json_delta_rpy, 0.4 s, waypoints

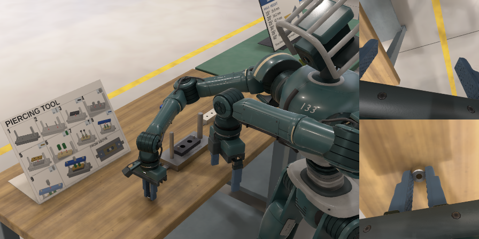R 511 -195 22, 1 0 -100, 50 -86 0, 19. L 400 116 299, 0 0 -100, 0 100 0, 110. Base. Camera 874 1005 1052, -31 -80 -51, -93 36 0

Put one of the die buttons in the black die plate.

{"right": {"position": {"x": -14.4, "y": -5.3, "z": 23.9}, "rotation": {"roll": -0.1, "pitch": 0.3, "yaw": 0.0}, "grip": 0.00}, "base": {"forward": 0.0, "left": 0.1, "turn_left": 0.0}}
